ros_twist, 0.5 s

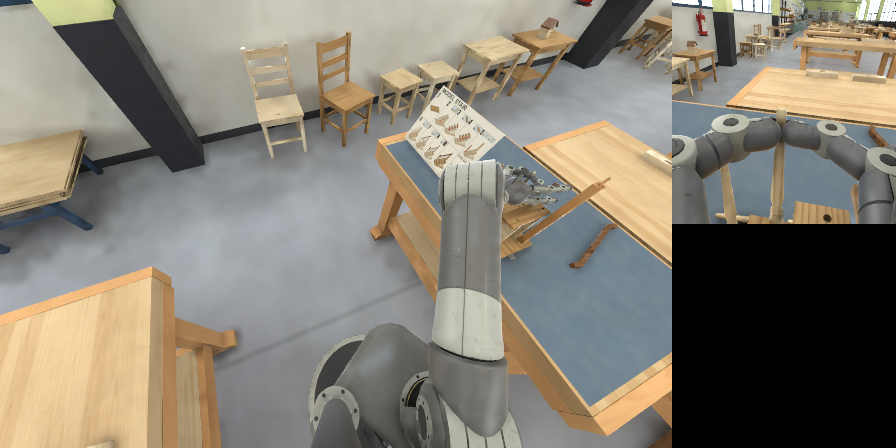R 905 12 254, 94 -35 0, -35 -94 0, 0, tips 0 -15 157, 30 100 174, 0 8 160, -30 103 173. Base. Camera -5 200 867, 42 33 -84, 62 -78 0

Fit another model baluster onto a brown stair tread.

twist: {linear: {x: 0.002, y: -0.001, z: -0.010}, angular: {x: 0.00, y: 0.02, z: -0.08}}
gripper: {position: 0.000}
thumb: {thumb_x: 0.000, thumb_y: 0.000, thumb_z: 0.000}
index: {index_x: 0.000, index_y: 0.000, index_z: 0.000}
middle: {middle_x: 0.000, middle_y: 0.000, middle_z: 0.000}
ring: {ring_x: 0.000, ring_y: 0.000, ring_z: 0.000}
cmd_vel: {linear: {x: 0.000, y: 0.000}, angular: {z: 0.000}}
